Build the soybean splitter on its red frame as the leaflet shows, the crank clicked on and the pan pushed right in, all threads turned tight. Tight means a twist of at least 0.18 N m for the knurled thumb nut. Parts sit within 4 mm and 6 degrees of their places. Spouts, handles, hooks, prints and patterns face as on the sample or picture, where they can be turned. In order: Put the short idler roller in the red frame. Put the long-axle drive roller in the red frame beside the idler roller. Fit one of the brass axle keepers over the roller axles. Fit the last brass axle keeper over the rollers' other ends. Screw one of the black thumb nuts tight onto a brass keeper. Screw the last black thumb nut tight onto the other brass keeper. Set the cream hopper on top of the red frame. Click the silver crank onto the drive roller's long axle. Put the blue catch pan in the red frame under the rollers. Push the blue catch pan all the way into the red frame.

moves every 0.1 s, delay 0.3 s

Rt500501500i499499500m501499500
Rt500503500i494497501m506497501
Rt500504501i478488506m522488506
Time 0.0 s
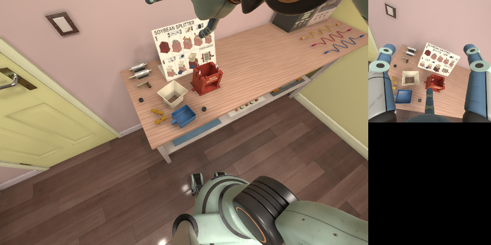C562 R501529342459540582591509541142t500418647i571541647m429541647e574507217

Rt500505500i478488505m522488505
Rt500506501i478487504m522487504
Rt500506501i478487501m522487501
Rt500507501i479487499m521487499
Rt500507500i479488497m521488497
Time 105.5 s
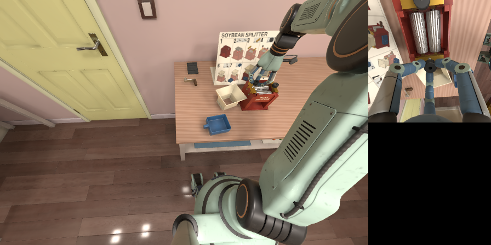C562 R590614367500600499446499416023t500481646i518510646m484509646e565519290

R500504500
hold
hold
hold
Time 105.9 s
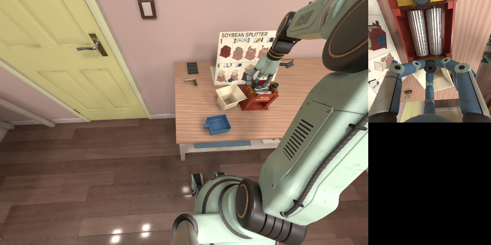C562 R590618367500600499446499416023t500481646i518510646m483509646e566520291

R500501500
hold
R500502500
Rt500509497
R500500500i490494495m511493494
Rt500510496i489494495m512492494
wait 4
Rt500509497i490495496m510493495
hold
hold
R500501500500501500500t500514494i484491492m516490491
R500501500500503500500t500520489i476486485m524486484
R500501499500504500500t500522487i474485482m527484481
R500501500499509500500t500520489i477486485m524485484
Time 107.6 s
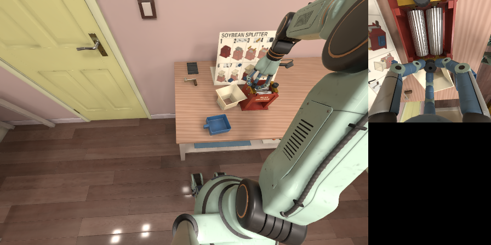C562 R590618367500600499446499416023t500482647i518510646m483509646e566520291

R500501500499527500500t500516492i481489489m520487488
R500500499500544499500t500518491i478488487m522485486
R500500499500553499500t500521489i475487484m524483483
R500501500500553500500t500522488i474486483m526483482
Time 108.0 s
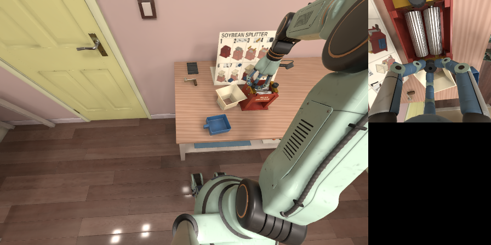C562 R590618367500600499439499420021t500483646i518509645m484510646e566521292

R500500500500554500500
R499500500500554499500m525483482
R499500500500555499500
R499500500500554500500
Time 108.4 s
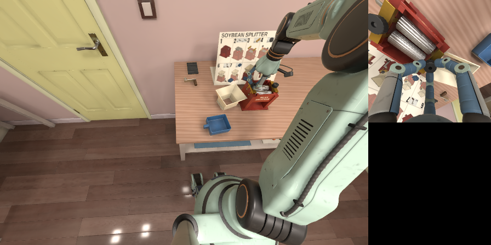C562 R590618367500600499402500482021t500482646i518509645m485509646e566520291

R499500500500554500500
R499500500500553500500
R499500501500554500500
R499500501500555500500
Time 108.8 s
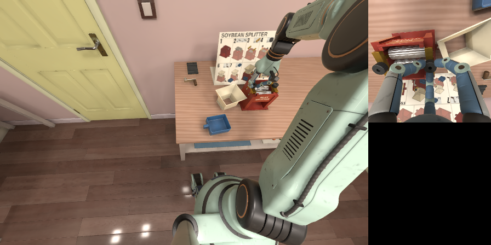C562 R590618367500600499420501560021t500482646i518509645m485509646e565520291

R499500501500555499500
R499500501500555499500
R499500502501554500500
R500500502501553500500i474487483
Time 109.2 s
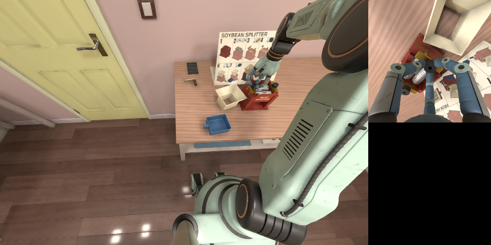C562 R590619367500600498489502599021t500482646i518509645m484509646e566520292

R500500502500555499500
R500500502500554499500
R500500502501554499500
R500500502501554499500
